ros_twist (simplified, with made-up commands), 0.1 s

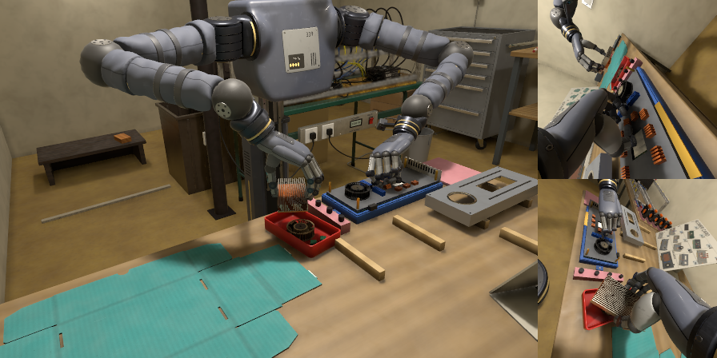R 475 -285 107, 0 0 -100, 53 85 0, 52, tips 15 12 125, 21 79 125, 4 79 125, -12 79 122, -28 75 109. L 475 -10 30, 36 -22 -91, 5 97 -22, 8, tips 17 -30 105, 18 -64 108, 7 -43 74, -10 -40 66, -21 -39 59. Base. Camera 1061 -686 468, -78 46 -43, 53 85 -4

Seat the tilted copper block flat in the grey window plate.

right_twist: {linear: {x: 0.000, y: 0.000, z: 0.000}, angular: {x: 0.00, y: 0.00, z: 0.00}}
right_gripper: {position: 0.037}
right_thumb: {thumb_x: 0.000, thumb_y: 0.000, thumb_z: 0.000}
right_index: {index_x: 0.000, index_y: 0.000, index_z: 0.000}
right_middle: {middle_x: 0.000, middle_y: 0.000, middle_z: 0.000}
right_ring: {ring_x: 0.000, ring_y: 0.000, ring_z: 0.000}
right_little: {little_x: 0.000, little_y: 0.000, little_z: 0.000}
left_twist: {linear: {x: 0.000, y: 0.000, z: 0.000}, angular: {x: 0.00, y: 0.00, z: 0.00}}
left_gripper: {position: 0.005}
left_thumb: {thumb_x: 0.000, thumb_y: -0.059, thumb_z: -0.010}
left_index: {index_x: 0.000, index_y: 0.050, index_z: 0.001}
left_middle: {middle_x: 0.000, middle_y: 0.000, middle_z: 0.000}
left_ring: {ring_x: 0.000, ring_y: 0.000, ring_z: 0.000}
left_little: {little_x: 0.000, little_y: 0.000, little_z: 0.000}
cmd_vel: {linear: {x: 0.000, y: 0.000}, angular: {z: 0.00}}
